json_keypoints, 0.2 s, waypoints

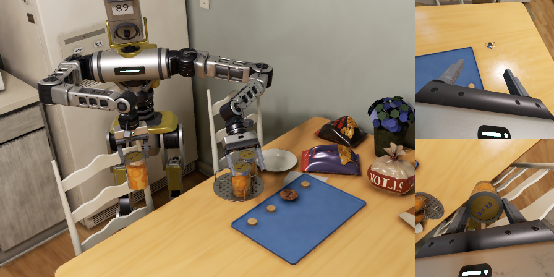R 443 41 276, 0 0 -100, 31 -95 0, 75. L 542 427 268, 68 22 -70, 30 -95 0, 90. Base. Camera 1860 361 1148, -87 -4 -50, -1 100 -6
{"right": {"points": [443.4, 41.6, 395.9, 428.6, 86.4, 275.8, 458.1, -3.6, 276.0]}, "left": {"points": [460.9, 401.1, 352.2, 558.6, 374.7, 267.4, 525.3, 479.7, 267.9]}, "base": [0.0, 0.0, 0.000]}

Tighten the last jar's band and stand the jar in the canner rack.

{"right": {"points": [442.8, 41.7, 398.4, 429.6, 82.0, 278.4, 456.1, 1.0, 278.5]}, "left": {"points": [460.4, 401.1, 352.5, 558.3, 374.8, 267.8, 524.9, 479.7, 268.2]}, "base": [0.0, 0.0, 0.007]}
